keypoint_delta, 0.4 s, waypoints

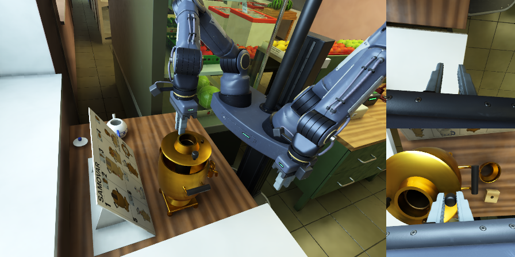R 18 442 558, 1 100 -3, -39 3 92, 19. L 346 508 420, 1 100 0, 92 -1 40, 24. Base. Camera 752, 8 61 78, 99 -14 0

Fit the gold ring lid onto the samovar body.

R500531500493501516508500482 L500500500 B500500500
